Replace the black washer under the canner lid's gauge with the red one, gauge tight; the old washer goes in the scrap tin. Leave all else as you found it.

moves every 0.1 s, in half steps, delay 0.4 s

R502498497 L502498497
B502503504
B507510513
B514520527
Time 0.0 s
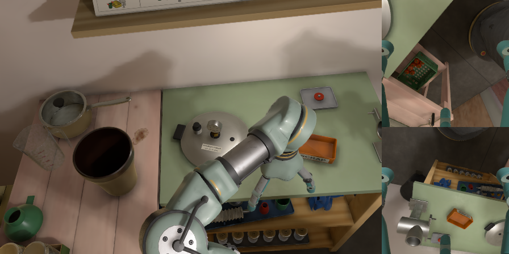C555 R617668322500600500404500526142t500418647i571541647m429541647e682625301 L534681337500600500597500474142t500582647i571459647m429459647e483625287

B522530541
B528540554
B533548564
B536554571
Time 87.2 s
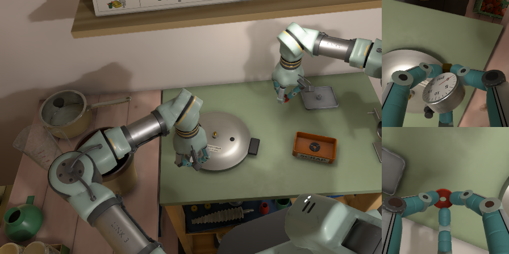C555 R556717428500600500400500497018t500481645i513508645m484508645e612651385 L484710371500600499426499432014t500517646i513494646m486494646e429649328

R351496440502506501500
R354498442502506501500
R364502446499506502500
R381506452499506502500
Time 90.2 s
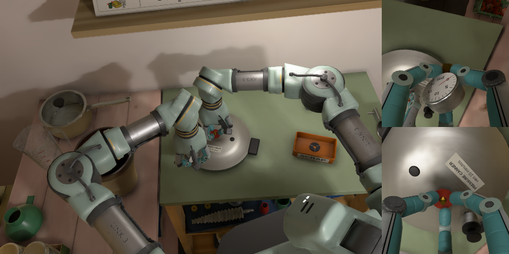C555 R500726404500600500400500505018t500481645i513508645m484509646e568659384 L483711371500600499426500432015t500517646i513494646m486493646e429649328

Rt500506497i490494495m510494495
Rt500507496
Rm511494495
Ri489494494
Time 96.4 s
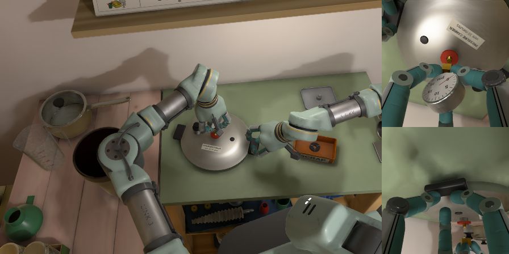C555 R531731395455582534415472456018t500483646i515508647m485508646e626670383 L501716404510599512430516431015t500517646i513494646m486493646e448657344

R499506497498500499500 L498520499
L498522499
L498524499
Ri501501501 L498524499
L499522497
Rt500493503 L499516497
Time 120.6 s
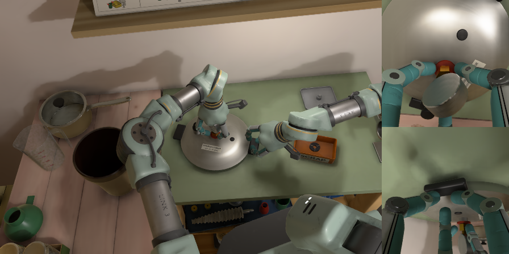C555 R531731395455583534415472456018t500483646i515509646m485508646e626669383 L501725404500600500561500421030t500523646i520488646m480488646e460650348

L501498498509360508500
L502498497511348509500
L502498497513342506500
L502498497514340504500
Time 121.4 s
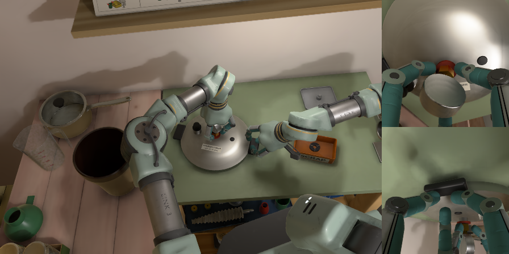C555 R531731395455583534415472456018t500483646i515509646m485508646e626669383 L501725404492600502599508509030t500523646i520488646m480488646e462651349

L499498497515338495500
L499498497515338495500
L499498497515338495500
L499498497515340495500e496526502
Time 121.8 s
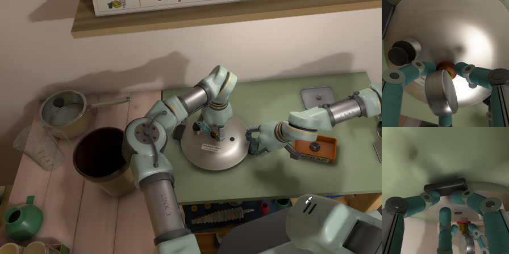C555 R531731395455583534415472456018t500483646i515509646m485508646e626669383 L501725404491600503560503580030t500523646i520488646m480488646e462652349

L499498497515340495500
L499498497514340497500
L498498499514338497500
L498498499515338495500
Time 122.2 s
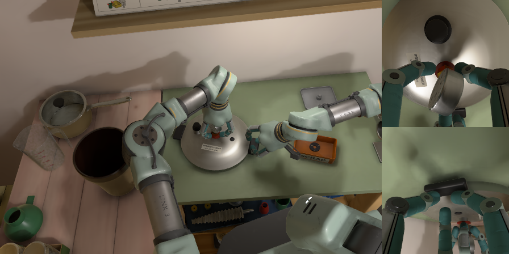C555 R531731395455583534415472456018t500483646i515509646m485508646e626669383 L501725404491600503481495598030t500523646i520488646m480488646e461655349

L498498499513338494500
L498498496512338491500
L497498498511338490500e491542499
L497498498507338488500
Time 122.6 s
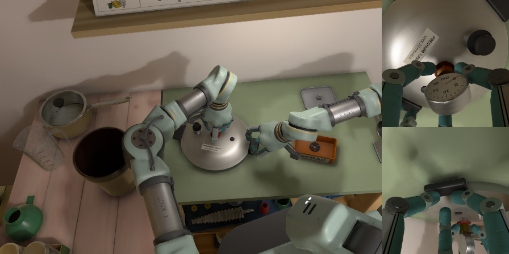C555 R531731395455583534415472456018t500483646i515509646m485508646e626669383 L501725404491600503410490542030t500523646i520488646m480488646e460659349

L498498499506340487500
L498498499503350488500
L497498498500378488500
L497498498500412493500
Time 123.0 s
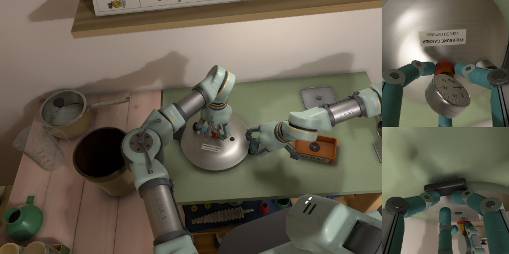C555 R531731395455583534415472456018t500483646i515509646m485508646e626669383 L501725404493600502405494471030t500523646i520488646m480488646e459662349

L497498498499448494500
hold
hold
Lt500496500i496502500m504502500
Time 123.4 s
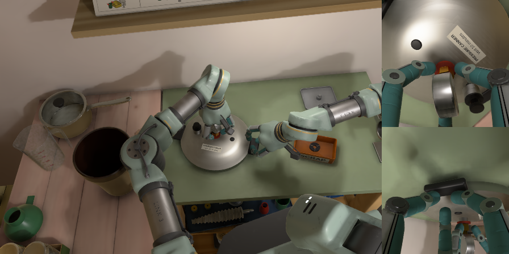C555 R531731395455583534415472456018t500483646i515509646m485508646e626669383 L501725404498600500449499414030t500523646i520488646m480488646e458668349

hold
Li496502500m504502500
Lt500496500i496502500m504502500
Li496502500m504502500
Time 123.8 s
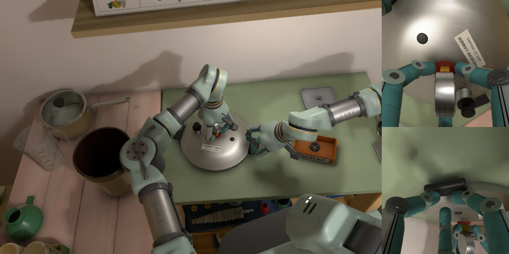C555 R531731395455583534415472456018t500483646i515509646m485508646e626669383 L500725404500600500464500407030t500523646i520488646m480488646e457670349

Lt500496500i496502500m504503500
Lt500496501i501500500m499500500
Lt500493496i490506494m511507494
Lt500481489i475515483m525515482
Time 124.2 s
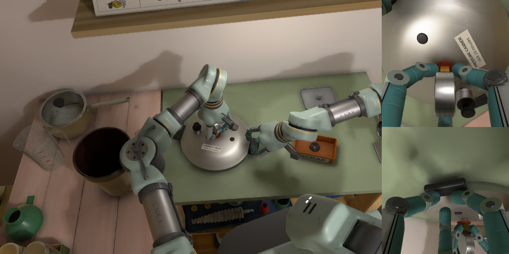C555 R531731395455583534415472456018t500483646i515509646m485508646e626669383 L500725404500600500464500407020t500518646i516491646m484491647e457670349

Lt500472480i464521469m536521468
Lt500472481i464521469m536521468
hold
L499496497502504501500i465520470
L499496497502518501500
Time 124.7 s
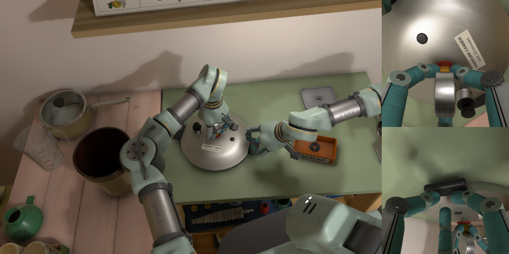C555 R531731395455583534415472456018t500483646i515509646m485508646e626669383 L500725404500600500464500407014t500514645i513492645m486492646e457670349

Rt500493502 L499496497500542500500
L498496499500580500500
L498496499500616500500
Rt500493503 L498496499500642500500
L498496499500654500500i467521470m537518469
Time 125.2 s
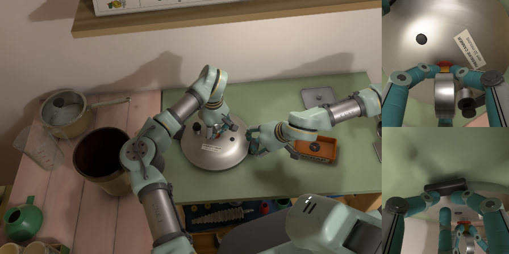C555 R531731395455583534415472456018t500483646i515509646m485508646e626669383 L501725404500600500458500409014t500514645i513491645m486493646e457669349

L500496500500660500500
L501496498500660500500
L501496498500662500500
L501496498500662500500
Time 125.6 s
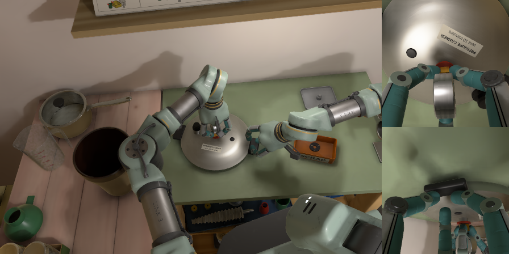C555 R531731395455583534415472456018t500483646i515509646m485508646e626669383 L500725404500600500417500444014t500514645i512491645m486493646e457667349

L501496498500662500500
L501496498500662500500
Rt500494503 L501496498500662500500
L500496496500662500500
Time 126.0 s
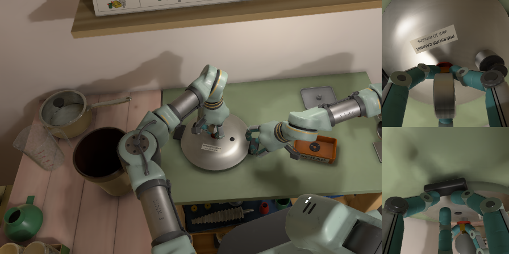C555 R531731395455583534415472456018t500483646i515509646m485508646e626669383 L500725404500600500402500522014t500514645i512492645m486493646e457663349

L500496496500662500500
L500496496500662500500
L500496496500662500500
L500496496498662499500i467522470m537517469
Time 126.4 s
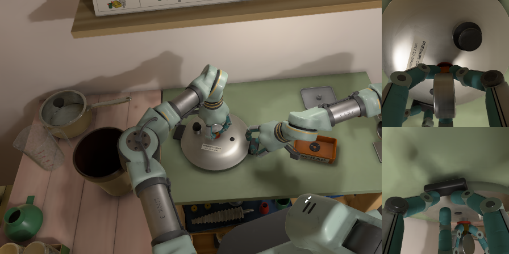C555 R531731395455583534415472456018t500483646i515509646m485508646e626669383 L500725404500600500451500587014t500514645i513492645m486493646e458659348

Rt500493503 L500496496500664500500
L500496496500662500500e506494501
L499496494500662500500
L498496496500662500500
